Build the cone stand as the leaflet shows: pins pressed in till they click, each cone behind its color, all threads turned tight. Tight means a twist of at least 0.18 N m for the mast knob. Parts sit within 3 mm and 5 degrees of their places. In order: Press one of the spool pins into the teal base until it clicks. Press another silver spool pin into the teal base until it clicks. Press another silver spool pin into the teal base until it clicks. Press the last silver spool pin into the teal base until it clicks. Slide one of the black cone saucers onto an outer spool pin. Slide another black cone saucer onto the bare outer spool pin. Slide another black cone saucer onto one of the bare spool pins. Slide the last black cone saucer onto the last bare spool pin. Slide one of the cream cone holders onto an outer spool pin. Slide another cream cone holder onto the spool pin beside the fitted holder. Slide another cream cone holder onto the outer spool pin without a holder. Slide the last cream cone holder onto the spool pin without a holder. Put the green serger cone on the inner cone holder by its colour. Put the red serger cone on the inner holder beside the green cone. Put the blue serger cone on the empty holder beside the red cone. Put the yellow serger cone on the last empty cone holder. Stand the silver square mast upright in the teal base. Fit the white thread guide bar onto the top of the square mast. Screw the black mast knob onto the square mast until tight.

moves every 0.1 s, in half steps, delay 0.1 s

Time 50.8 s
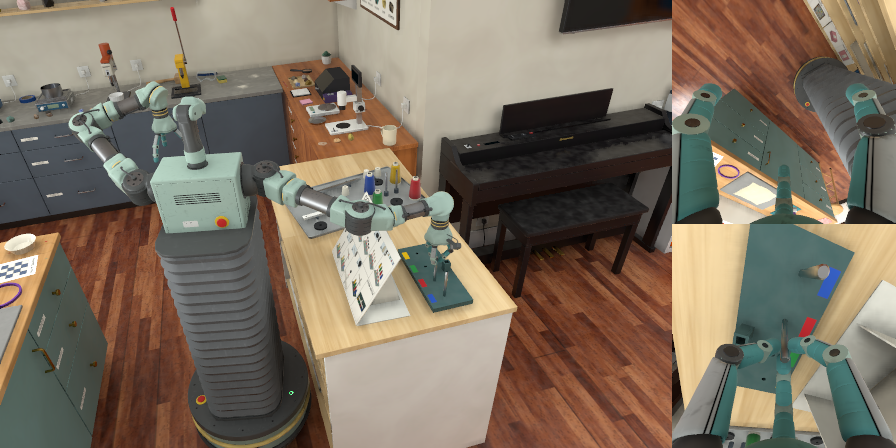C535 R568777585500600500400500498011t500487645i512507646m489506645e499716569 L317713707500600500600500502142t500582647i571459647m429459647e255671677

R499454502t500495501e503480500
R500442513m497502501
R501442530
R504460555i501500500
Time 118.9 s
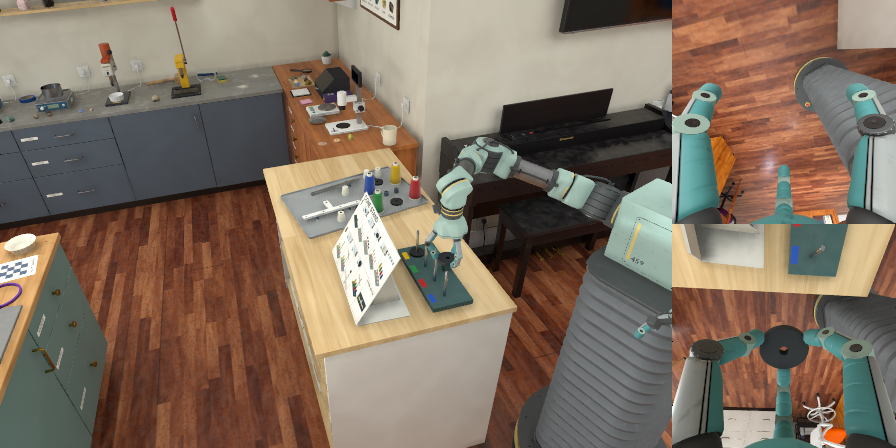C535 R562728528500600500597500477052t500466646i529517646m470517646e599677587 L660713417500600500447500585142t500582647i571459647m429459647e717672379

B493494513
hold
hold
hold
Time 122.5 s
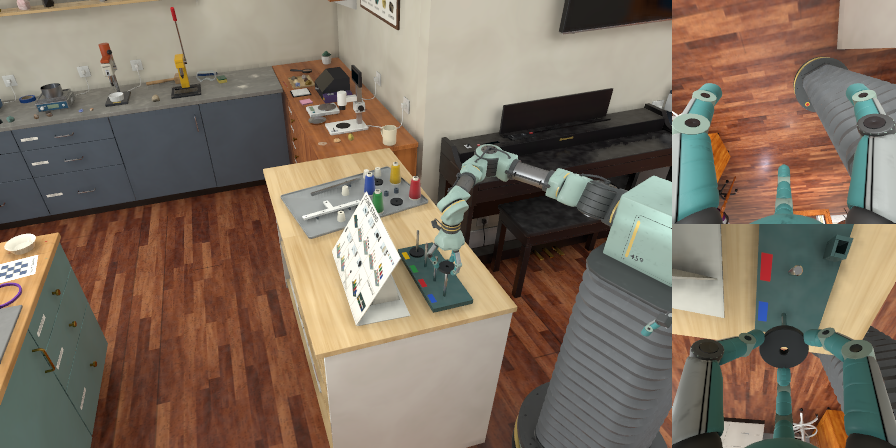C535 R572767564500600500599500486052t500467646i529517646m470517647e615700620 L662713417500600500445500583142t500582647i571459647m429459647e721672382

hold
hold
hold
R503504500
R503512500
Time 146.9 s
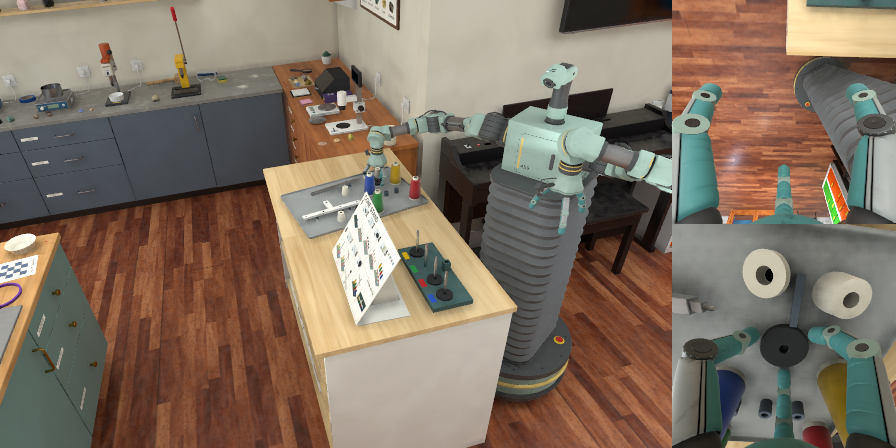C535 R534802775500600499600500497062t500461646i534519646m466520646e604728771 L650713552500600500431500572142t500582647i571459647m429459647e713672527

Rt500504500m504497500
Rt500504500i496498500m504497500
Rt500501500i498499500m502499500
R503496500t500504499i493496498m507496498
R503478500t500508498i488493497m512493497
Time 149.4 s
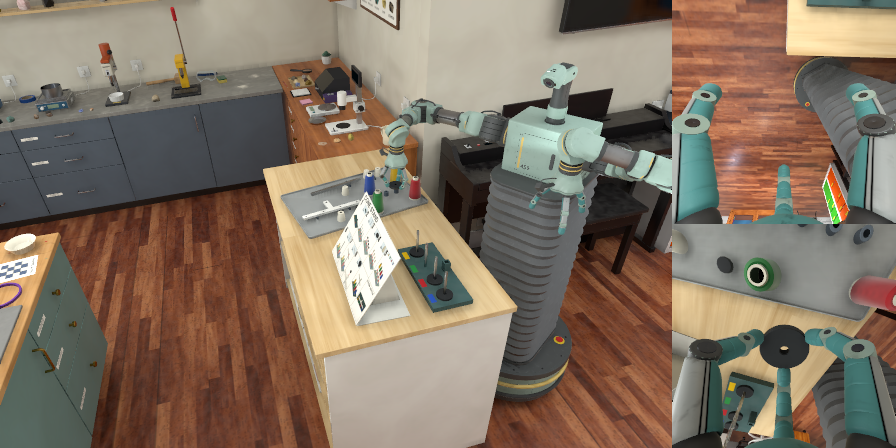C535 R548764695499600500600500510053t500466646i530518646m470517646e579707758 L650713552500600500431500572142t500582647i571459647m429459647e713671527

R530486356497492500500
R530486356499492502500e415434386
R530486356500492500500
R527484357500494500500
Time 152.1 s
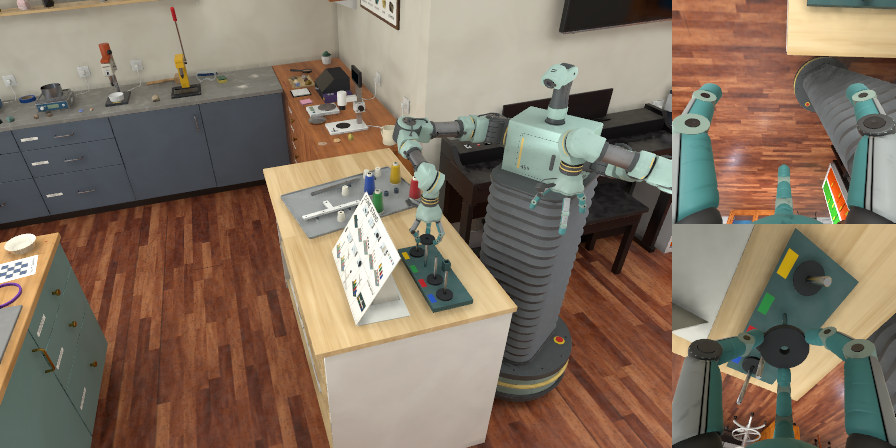C535 R563767605500600500597500525053t500466646i531517646m470517646e553692673 L650713552500600500431500572142t500582647i571459647m429459647e713671527

R499498504
hold
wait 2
R504504501
R504510501
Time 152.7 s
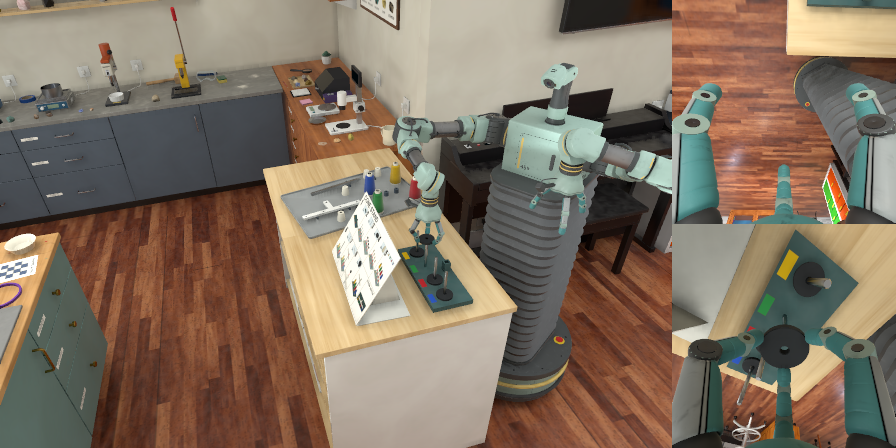C535 R562768605500600500597500525053t500466646i531517646m470517646e553692674 L650713552500600500431500572142t500582647i571459647m429459647e713671527

R507516501
R504520501
R504528501
R502540501
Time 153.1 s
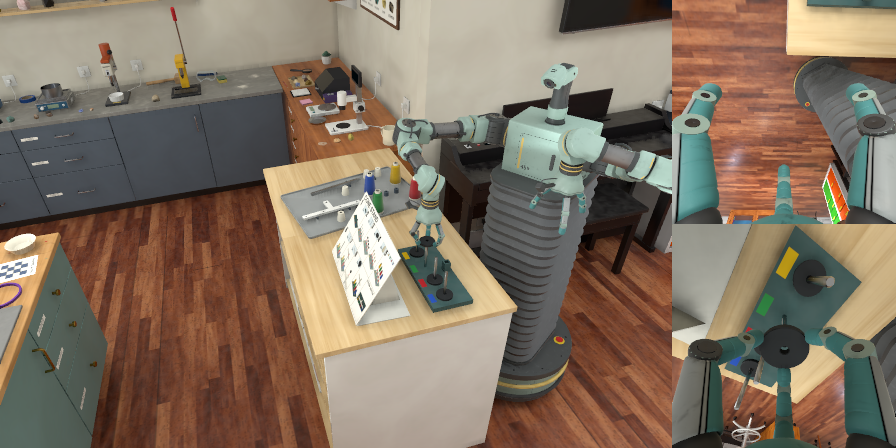C535 R563770605500600500597500525053t500466646i531517646m470517646e553693673 L650713552500600500431500572142t500582647i571459647m429459647e713671527

R502556501
R502570501
R502580501
R502584501
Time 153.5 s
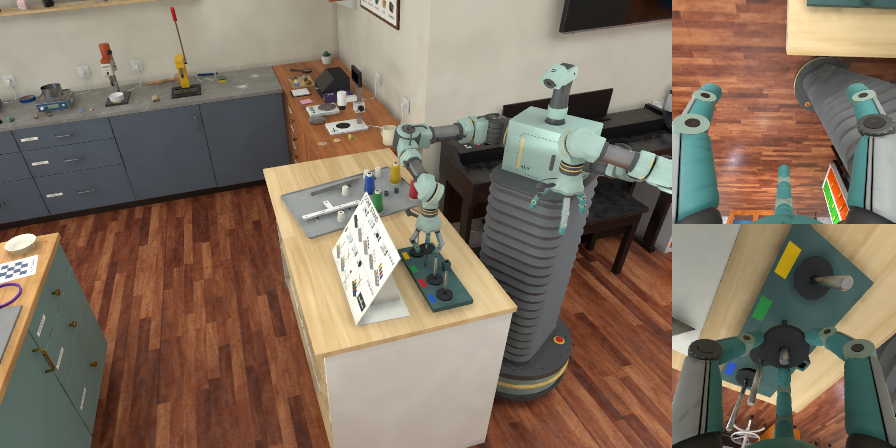C535 R563780605500600500597500525053t500466646i531517646m470517646e553698672 L650713552500600500431500572142t500582647i571459647m429459647e713671527

R502580501
R503572503
R502556501
R503540503t500506499i491495498m508495498
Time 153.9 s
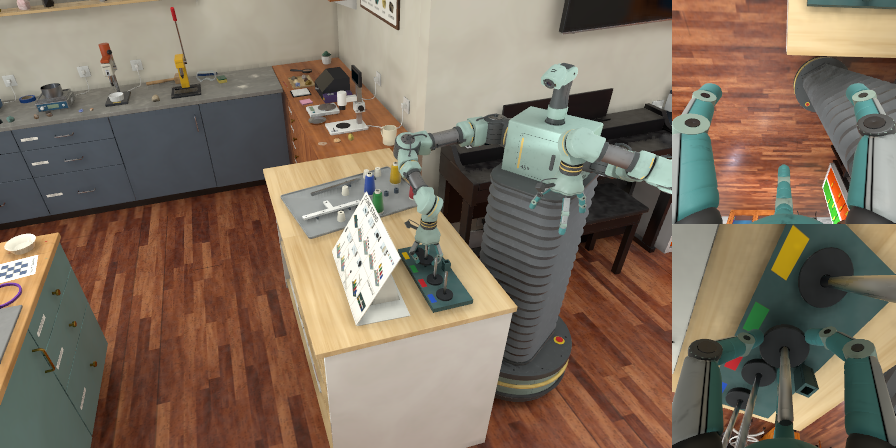C535 R563793605500600500597500525053t500466646i531517646m470517646e553707670 L650713552500600500431500572142t500582647i571459647m429459647e713671527

R502522501t500502499i497498499m503498499
Rt500499500i501500500m499500500
Rt500498500i502501500m498501500
Rt500497500i503502500m498502500
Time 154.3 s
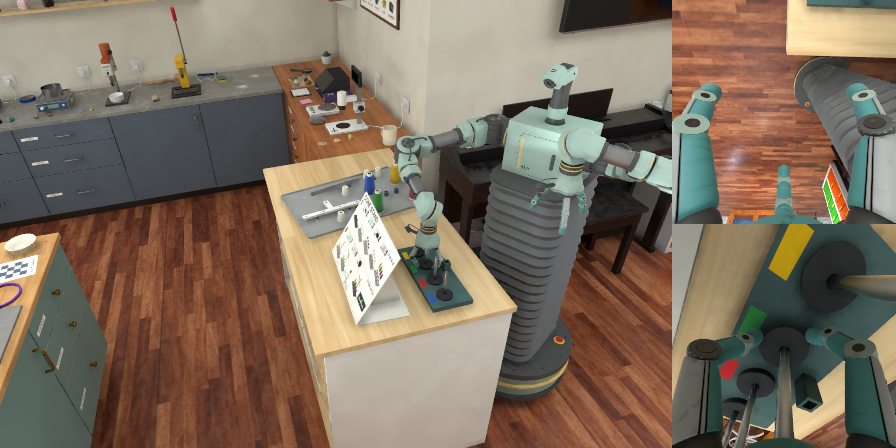C535 R563797605499600500597500525056t500464646i532518646m469518646e553710670 L650713552500600500431500572142t500582647i571459647m429459647e713671527

Rt500496500i503502500m497502500
Rt500494500i505503500m494504500
Rt500495500i504503500
Rt500496500
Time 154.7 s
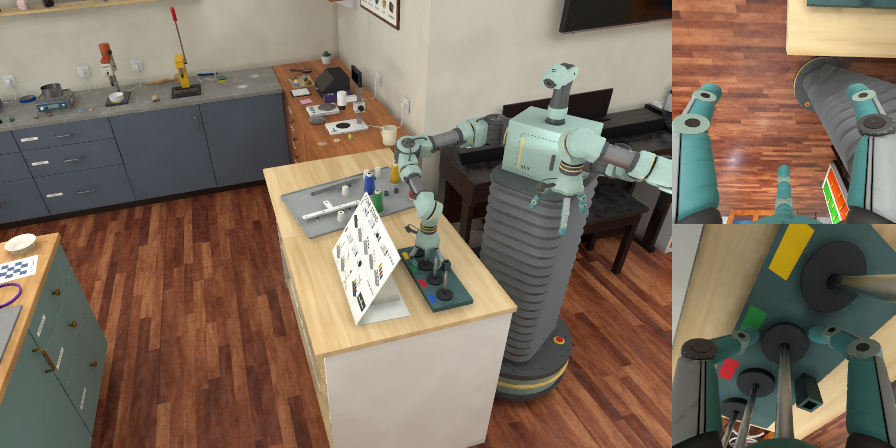C535 R563797605499600500597501525067t500458646i536520646m464521646e553710670 L650713552500600500431500572142t500582647i571459647m429459647e713671527

hold
hold
R500500503
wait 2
R500478503
R502452504
R501414506
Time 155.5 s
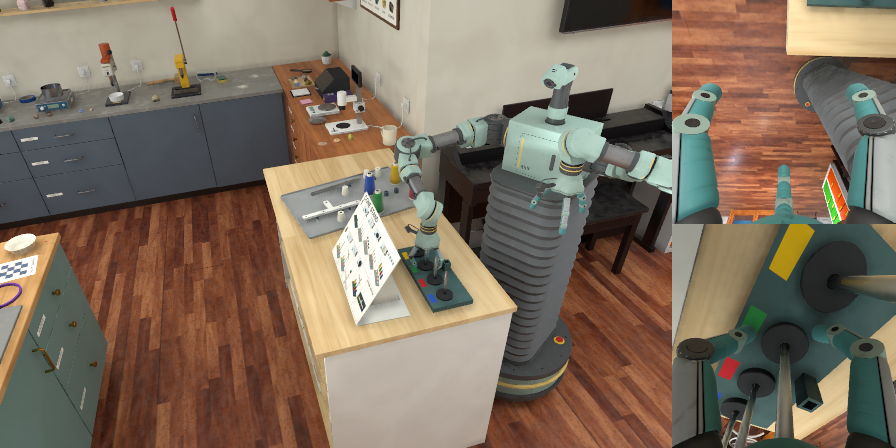C535 R563796605499600500597501525072t500456646i538522646m462522646e553710670 L650713552500600500431500572142t500582647i571459647m429459647e713671527

R497386510
R490370525
R480370543t500504500i496498500m503498500
R465386567t500512500i490494500m510494500
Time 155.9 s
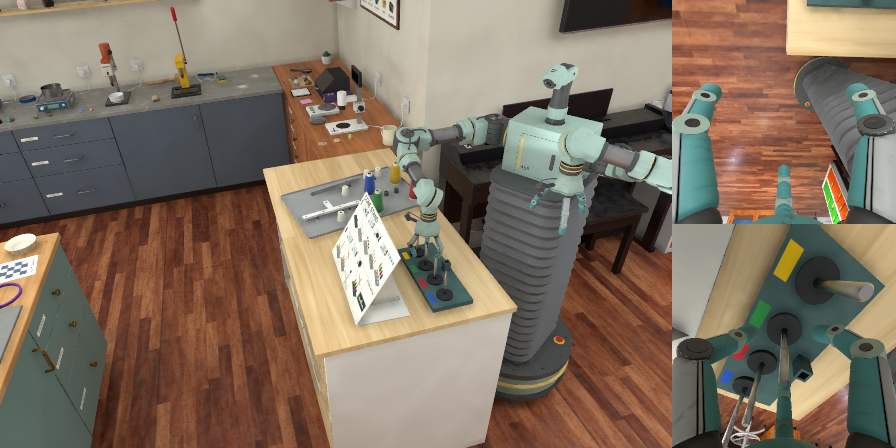C535 R562781606499600500597501525072t500456646i538522646m462522646e552701673 L650713552500600500431500572142t500582647i571459647m429459647e713671527

R454408587500500500500i490494500m510494500e496442593
R443438606t500501500i498499500m502499500e499460602
R435464617500500503500t500504499i494497498m506496498
R431488625t500500501i499500500m501500500
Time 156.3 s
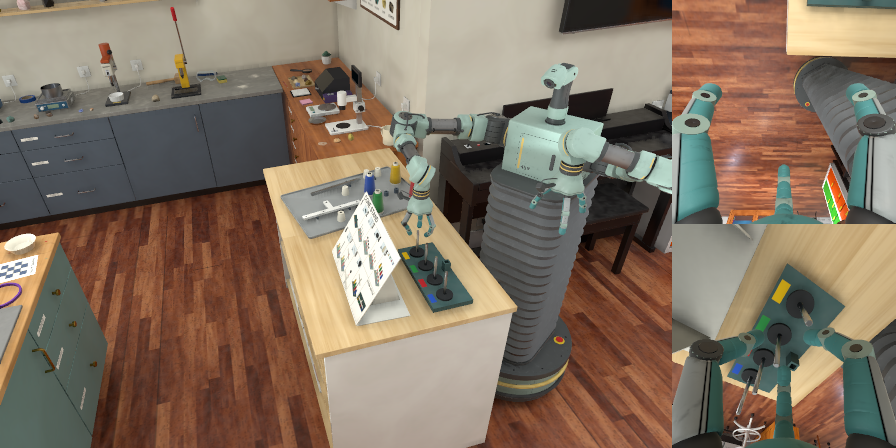C535 R555765618499600499597501525052t500466646i529517646m470517646e551691688 L650713552500600500431500572142t500582647i571459647m429459647e713671527

R430504626t500505499i495497499m505497499
R425512625t500507498i491495498m509495498
R424516624t500501500i500500501m500500501
R419516620t500503500i497498500m503498500
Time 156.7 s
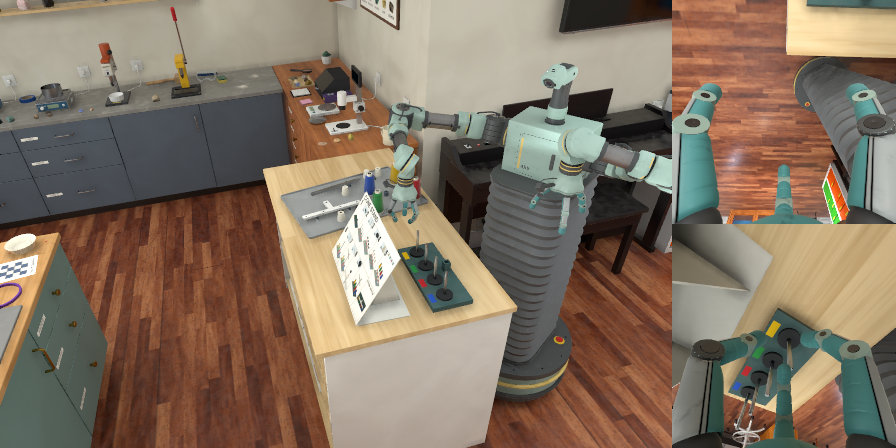C535 R544765638498600499597502525042t500470645i524514645m475514645e553691707 L650713552500600500431500572142t500582647i571459647m429459647e713671527

R416516617500500503500t500498502i504502502m497502502
R413516615t500499501m498501501
R410516612
R405516609
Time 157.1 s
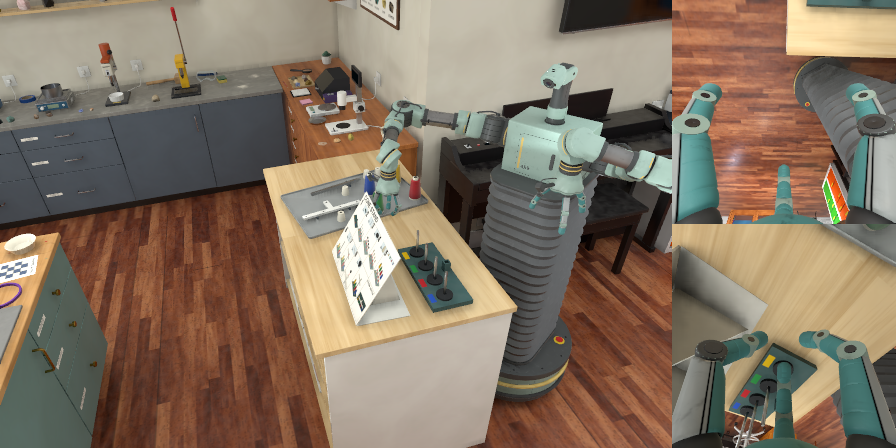C535 R530768657498600499597502525043t500470647i525515647m475515646e556694722 L650713552500600500431500572142t500582647i571459647m429459647e713671527

R402514606e510510526
R399514604502500504500e507504516
R397514599
R396514598
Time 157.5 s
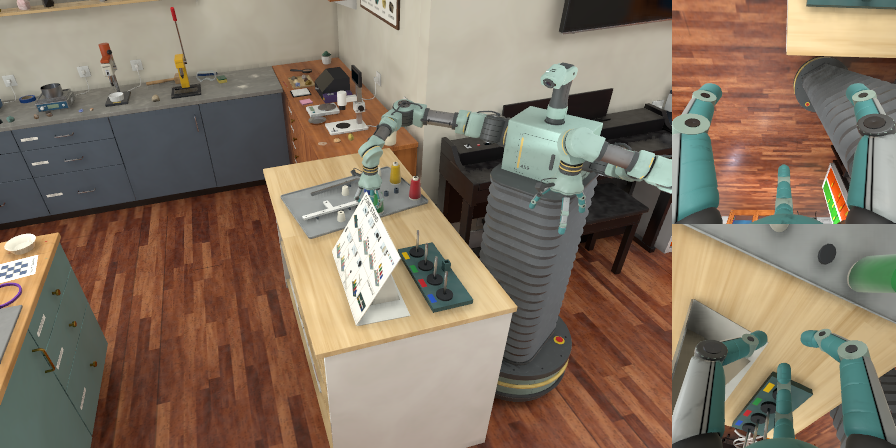C535 R514771674497600499597503525044t500470647i526515647m474515647e559697729 L650713552500600500431500572142t500582647i571459647m429459647e713671527

R397516597
R401518589
R410526581500500503500
R428544565
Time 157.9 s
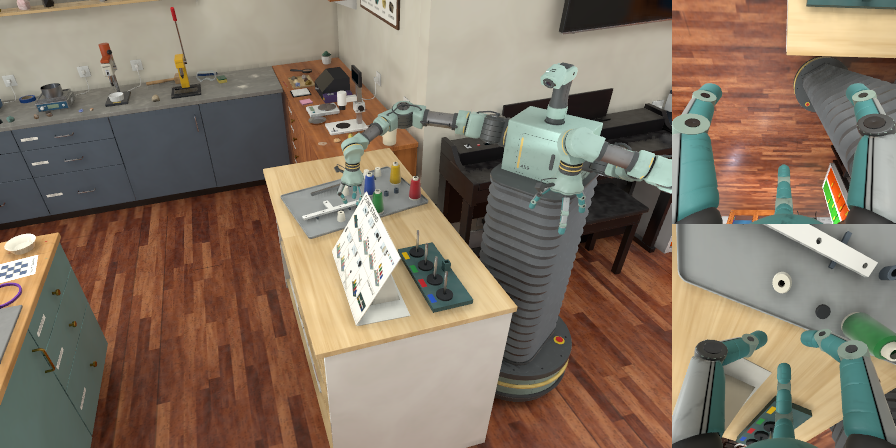C535 R497774689497600500597503525044t500470647i526515647m474515647e558698727 L650713552500600500431500572142t500582647i571459647m429459647e713671527

R451560547
R471566528
R489560514
R498542506
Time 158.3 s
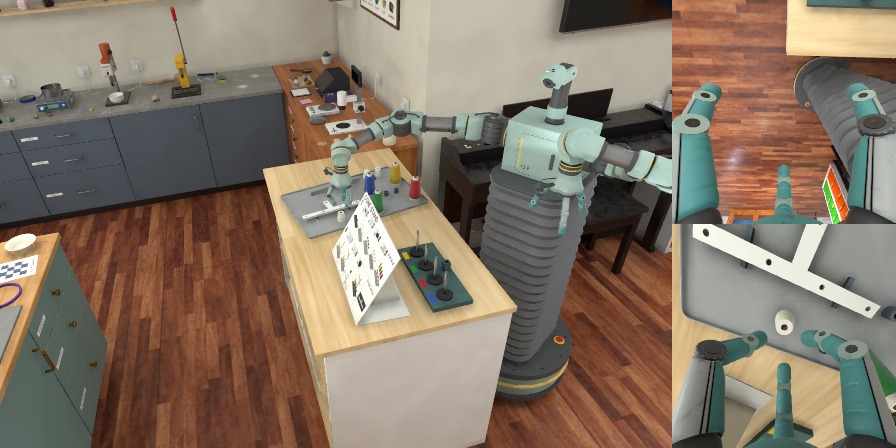C535 R487783698496600500597504525044t500470647i526515647m474515647e555704719 L650713552500600500431500572142t500582647i571459647m429459647e713671527

R503520503500502503500
hold
hold
hold
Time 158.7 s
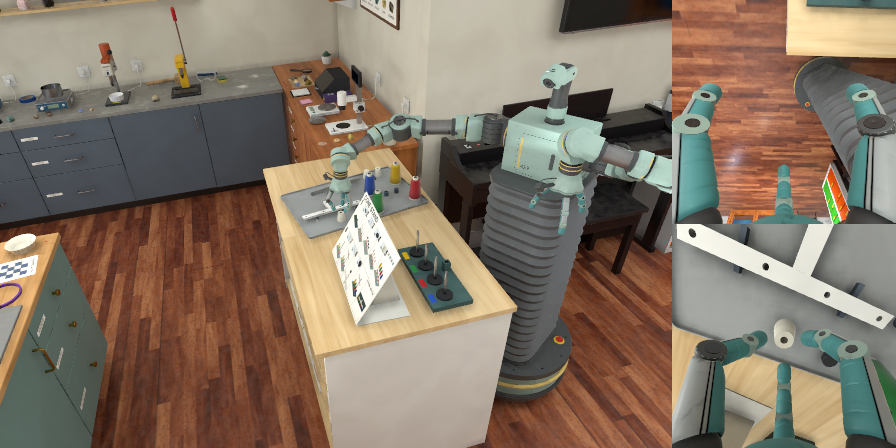C535 R487789699495600500597504524044t500470647i526515647m474515647e554707718 L650713552500600500431500572142t500582647i571459647m429459647e713671527

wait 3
R507494498
hold
L504498501
hold
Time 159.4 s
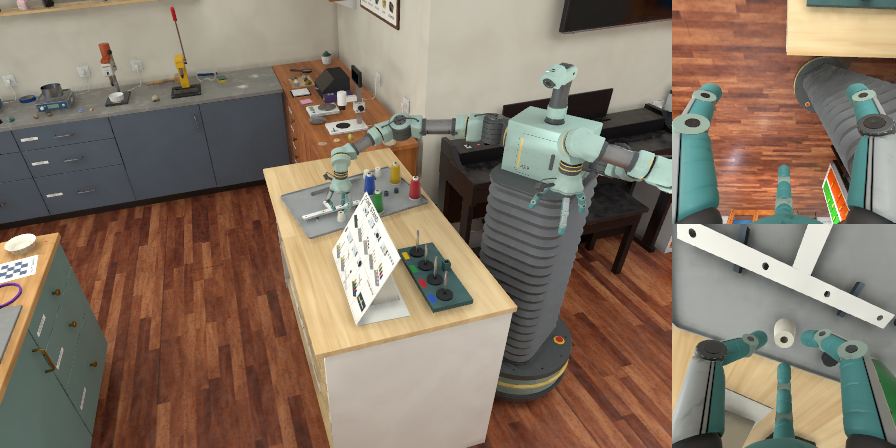C535 R487788699495600500597505524044t500470647i526515647m474515647e555707718 L650713552500600500431500572142t500582647i571459647m429459647e713671527

hold
R502516501
R500536500t500504500i496498500m504498500
R500550500t500505500i495497500m504497500
R501550498t500505500i495497500m504497500
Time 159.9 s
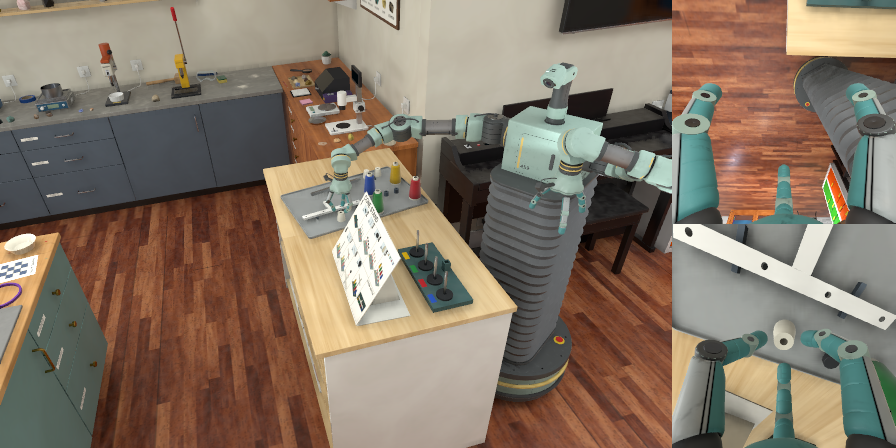C535 R487791699495600500597505524043t500471647i526515647m475515647e554709717 L650713552500600500431500572142t500582647i571459647m429459647e713671527

R503534500t500505500i495497500m504497500
Rt500505500i495497500m505498500
Rt500505500i495497500m505498500
Rt500505500i495497500m505497500
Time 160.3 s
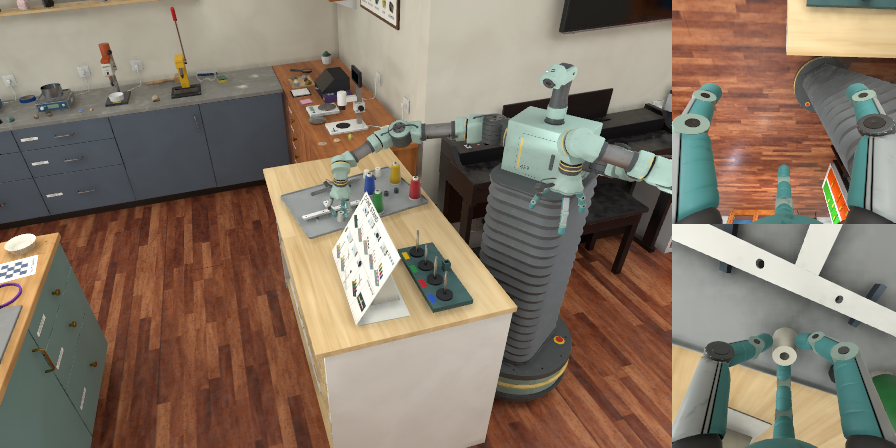C535 R486798699495600500597505524029t500478647i520511647m480511647e554713714 L649713552500600500431500572142t500582647i571459647m429459647e713671527

Rt500502499i496498498m503498498
R504498501t500505497i492496496m507496496
R504494501t500508496i488494494m511494494
R506474499t500509496i488494494
